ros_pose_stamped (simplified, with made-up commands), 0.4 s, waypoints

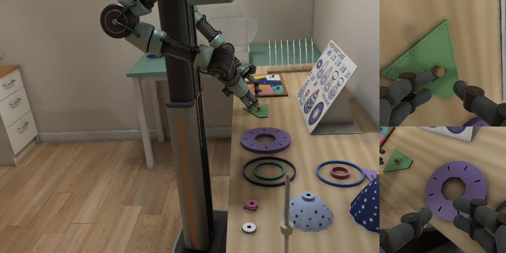R 140 -120 983, 25 59 -76, 66 -68 -31, 23, tips 0 -21 146, 12 19 147, -12 19 147. L 122 273 851, 50 -16 -85, 82 -24 52, 23, tips 0 21 146, 12 -19 147, -12 -20 147. Base. Camera 271 -1307 1469, -25 87 -43, 97 23 -10
right_pose: {position: {x: 0.1402, y: -0.1198, z: 0.9834}, orientation: {x: -0.888, y: -0.305, z: -0.230, w: 0.255}}
right_gripper: {position: 0.0232}
right_thumb: {thumb_x: 0.0000, thumb_y: -0.0208, thumb_z: 0.1456}
right_index: {index_x: 0.0115, index_y: 0.0195, index_z: 0.1465}
right_middle: {middle_x: -0.0115, middle_y: 0.0195, middle_z: 0.1465}
left_pose: {position: {x: 0.1222, y: 0.2731, z: 0.8513}, orientation: {x: 0.772, y: 0.574, z: 0.158, w: 0.223}}
left_gripper: {position: 0.0234}
left_thumb: {thumb_x: 0.0000, thumb_y: 0.0208, thumb_z: 0.1458}
left_index: {index_x: 0.0115, index_y: -0.0195, index_z: 0.1471}
left_middle: {middle_x: -0.0115, middle_y: -0.0201, middle_z: 0.1468}
base: {forward: 0.0000, left: 0.0000, turn_left: 0.000}

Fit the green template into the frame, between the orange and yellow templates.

right_pose: {position: {x: 0.1403, y: -0.1196, z: 0.9834}, orientation: {x: -0.888, y: -0.305, z: -0.230, w: 0.255}}
right_gripper: {position: 0.0233}
right_index: {index_x: 0.0115, index_y: 0.0204, index_z: 0.1468}
right_middle: {middle_x: -0.0115, middle_y: 0.0204, middle_z: 0.1468}
left_pose: {position: {x: 0.1471, y: 0.2654, z: 0.8304}, orientation: {x: 0.802, y: 0.595, z: 0.031, w: 0.045}}
left_index: {index_x: 0.0115, index_y: -0.0196, index_z: 0.1470}
left_middle: {middle_x: -0.0115, middle_y: -0.0202, middle_z: 0.1467}
base: {forward: -0.0001, left: 0.0001, turn_left: 0.000}
